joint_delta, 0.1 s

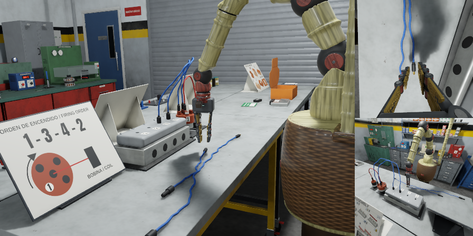R joints 6 27 29 98 0 27 67, 563 -50 73, 0 0 -100, 96 29 0, 25. Torso joints 339. Base. Camera -94 1177 480, 53 -82 -22, -84 -54 -4

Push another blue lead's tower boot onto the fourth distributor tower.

R501505502497499496500506 B500500500
